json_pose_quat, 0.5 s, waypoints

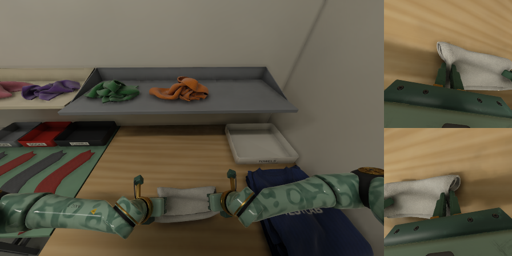R 357 -86 61, 44 27 -86, 18 -96 -21, 10. L 343 122 61, 47 -21 -85, -5 -97 22, 11. Base. Head 0 40. Camera 142 0 609, 76 0 -64, 0 -100 0
{"right": {"position": [0.357, -0.086, 0.061], "rotation": [0.126, -0.962, -0.062, -0.234], "gripper": 0.010}, "left": {"position": [0.343, 0.122, 0.061], "rotation": [0.113, 0.963, 0.005, 0.246], "gripper": 0.011}, "base": [0.000, 0.000, 0.000], "head": [-0.001, 0.699]}

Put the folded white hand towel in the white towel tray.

{"right": {"position": [0.372, -0.094, 0.078], "rotation": [0.110, -0.962, -0.054, -0.244], "gripper": 0.005}, "left": {"position": [0.357, 0.117, 0.078], "rotation": [0.113, 0.961, 0.004, 0.254], "gripper": 0.007}}
